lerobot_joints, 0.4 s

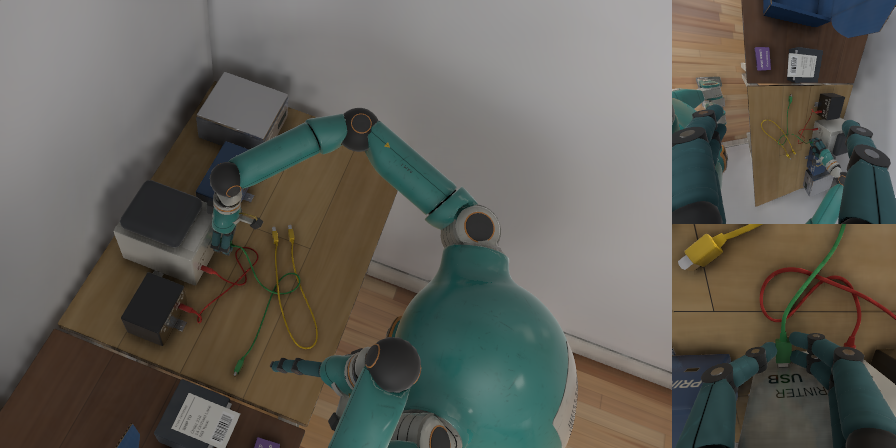R joints 126 52 -96 77 111 -75 -46, 605 -117 866, 0 9 -100, -6 99 9, 12, tips 0 -16 145, 12 14 146, -12 14 146. L joints 161 90 -57 126 -44 115 84, 277 227 1185, 38 0 -92, 92 0 38, 126, tips 0 75 145, 12 -74 147, -12 -74 147. Torso joints 368. Base. Camera 253 540 2221, 8 -51 -86, -94 -33 11
{"right_j1.pos": 126.2, "right_j2.pos": 52.3, "right_j3.pos": -96.4, "right_j4.pos": 76.6, "right_j5.pos": 111.2, "right_j6.pos": -75.3, "right_j7.pos": -45.8, "right_grip.pos": 10, "right_thumb_x.pos": 0.0, "right_thumb_y.pos": -15.8, "right_thumb_z.pos": 144.6, "right_index_x.pos": 11.5, "right_index_y.pos": 13.8, "right_index_z.pos": 145.6, "right_middle_x.pos": -11.5, "right_middle_y.pos": 13.5, "right_middle_z.pos": 145.8, "left_j1.pos": 161.0, "left_j2.pos": 90.5, "left_j3.pos": -56.7, "left_j4.pos": 126.1, "left_j5.pos": -44.4, "left_j6.pos": 114.8, "left_j7.pos": 83.6, "left_grip.pos": 100, "left_thumb_x.pos": 0.0, "left_thumb_y.pos": 75.1, "left_thumb_z.pos": 145.4, "left_index_x.pos": 11.5, "left_index_y.pos": -74.0, "left_index_z.pos": 146.6, "left_middle_x.pos": -11.5, "left_middle_y.pos": -74.0, "left_middle_z.pos": 146.6, "t1.pos": 368.4, "forward.pos": 0.0, "left.pos": 0.0, "turn_left.pos": 0.0}

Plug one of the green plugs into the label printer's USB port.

{"right_j1.pos": 126.0, "right_j2.pos": 51.7, "right_j3.pos": -96.3, "right_j4.pos": 75.3, "right_j5.pos": 111.1, "right_j6.pos": -75.5, "right_j7.pos": -46.4, "right_grip.pos": 0, "right_thumb_x.pos": 0.0, "right_thumb_y.pos": 4.7, "right_thumb_z.pos": 135.1, "right_index_x.pos": 11.5, "right_index_y.pos": -2.7, "right_index_z.pos": 138.5, "right_middle_x.pos": -11.5, "right_middle_y.pos": -1.1, "right_middle_z.pos": 139.8, "left_j1.pos": 160.9, "left_j2.pos": 90.5, "left_j3.pos": -56.7, "left_j4.pos": 126.1, "left_j5.pos": -44.5, "left_j6.pos": 114.8, "left_j7.pos": 83.5, "left_grip.pos": 100, "left_thumb_x.pos": 0.0, "left_thumb_y.pos": 75.1, "left_thumb_z.pos": 145.4, "left_index_x.pos": 11.5, "left_index_y.pos": -74.0, "left_index_z.pos": 146.6, "left_middle_x.pos": -11.5, "left_middle_y.pos": -74.0, "left_middle_z.pos": 146.6, "t1.pos": 368.4, "forward.pos": 0.1, "left.pos": 0.0, "turn_left.pos": 0.0}
